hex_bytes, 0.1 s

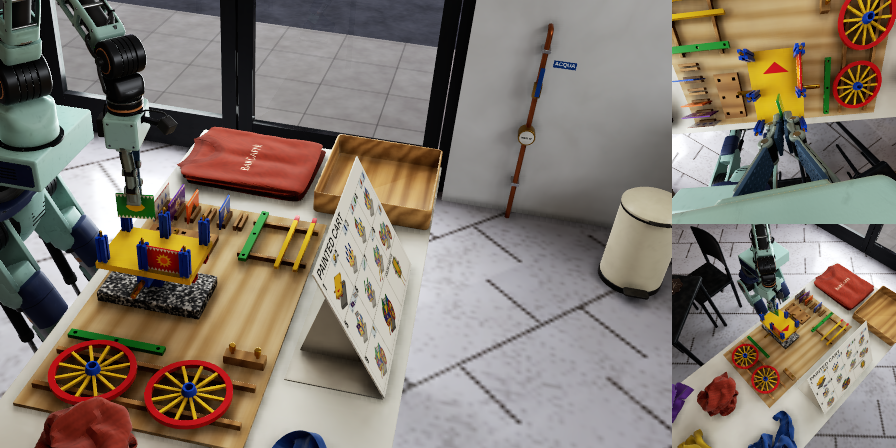R -332 812 1233, 0 100 0, -2 0 -100, 3. Base. Camera 1070, 4 57 82, 100 -7 0

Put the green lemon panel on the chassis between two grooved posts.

7C1882839800800892FFF800800800
